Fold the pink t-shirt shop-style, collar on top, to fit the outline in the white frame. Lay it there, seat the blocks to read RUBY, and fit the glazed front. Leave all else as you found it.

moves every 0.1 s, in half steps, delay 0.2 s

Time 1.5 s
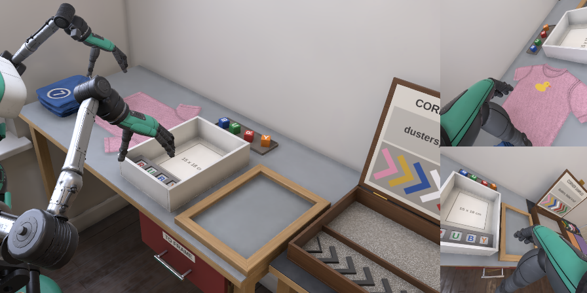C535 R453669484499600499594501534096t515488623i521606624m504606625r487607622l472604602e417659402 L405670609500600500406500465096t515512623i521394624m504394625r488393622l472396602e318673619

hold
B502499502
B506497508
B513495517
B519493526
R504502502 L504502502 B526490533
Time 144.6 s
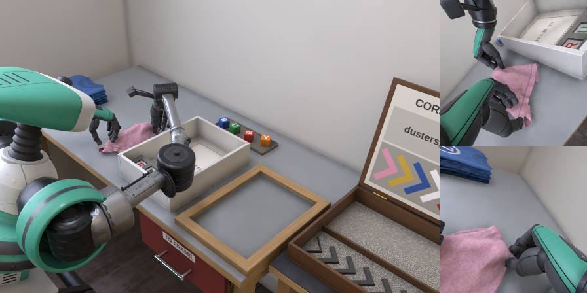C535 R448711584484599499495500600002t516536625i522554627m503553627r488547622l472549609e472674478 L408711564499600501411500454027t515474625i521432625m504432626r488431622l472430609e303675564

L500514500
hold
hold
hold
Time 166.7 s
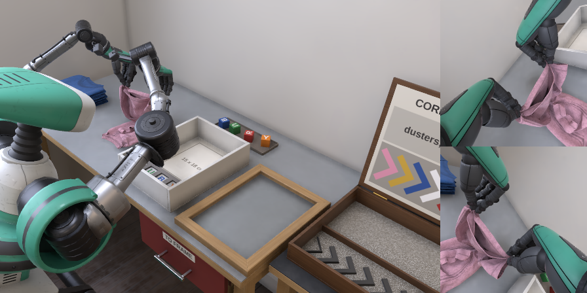C535 R450682588501600504526496596000t513541625i522551626m502549626r487547621l472549609e462653482 L420681610504600501408504460000t514458624i521448626m505449624r488453622l473451610e329677576

R506502504506512498500 L515504515504508494500
R506504504506512500500 L517504515502506494500
R506504504506514500500 L515504513502506494500
R506502504506514498500 L515504513502506494500
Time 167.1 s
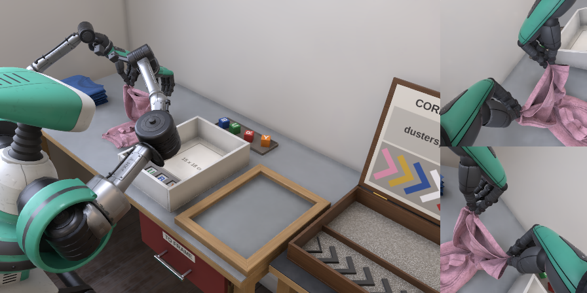C535 R451683589503600508534492594000t513541625i522551626m502549626r487547621l472549609e463653481 L423682613508600503407509465000t514458624i521448626m505449624r488453622l473451610e330678577

R506502504504512498500 L513502513504506494500
R504502504504510498500 L513502511504506496500
R504502504504508498500 L511502509502506496500
R502502502504506500500 L508504508
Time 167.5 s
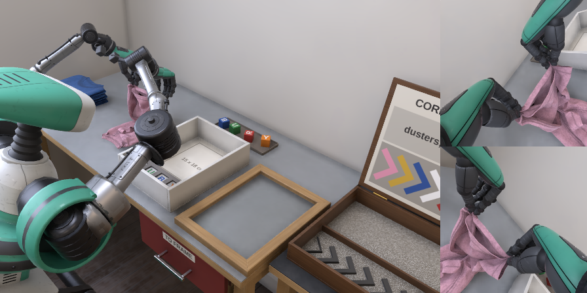C535 R453684590505599511542488590000t513541625i522551626m502549626r487547621l472549609e462652481 L426682616512599504406513469000t514458624i521448626m505449624r488453622l473451610e332679577

R502500500502504500500 L504502504502502498500
R502500500
hold
hold
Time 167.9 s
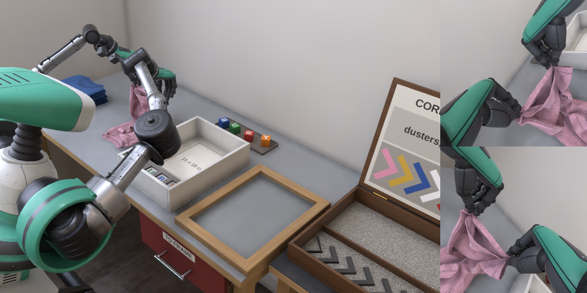C535 R453684590506599512545486588000t513541625i522551626m502549626r487547621l472549609e462652481 L428683617513599505405514471000t514458624i521448626m505449624r488453622l473451610e333679577

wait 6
R500488500502500500500 L500488502500500498500
R502476502504502498500 L502476504500500496500
R504468504506502496500 L504468504502500494500
R506468506506500496500 L504468504502502494500
